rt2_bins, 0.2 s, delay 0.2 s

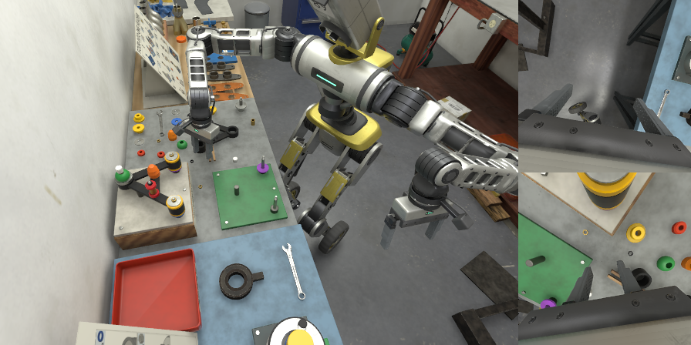R 447 -206 94, 12 4 -99, 28 -96 0, 44. L 303 434 208, 13 22 -97, 87 -50 0, 110. Base. Camera 793 411 836, -45 -44 -78, -73 68 3

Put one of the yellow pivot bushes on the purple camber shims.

0 147 109 116 129 126 145 153 128 128 128 128 128 128 0 128 128 128
